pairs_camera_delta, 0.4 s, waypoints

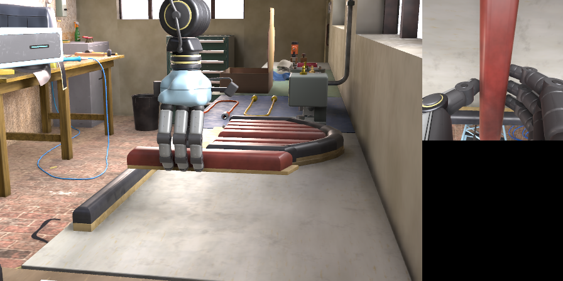R -49 33 1109, 0 98 18, -17 18 -97, 39, tips 0 -31 174, 30 32 177, 0 31 178, -30 31 177. Camera 394, 0 -98 -22

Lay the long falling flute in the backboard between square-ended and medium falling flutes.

position x=+5 y=-37 z=+154 rotation rx=+0.0 ry=+0.0 rz=-0.1 grip=-15 thumb thumb_x=+0 thumb_y=+27 thumb_z=-10 index index_x=+0 index_y=-16 index_z=-5 middle middle_x=+0 middle_y=-17 middle_z=-5 ring ring_x=+0 ring_y=-16 ring_z=-4
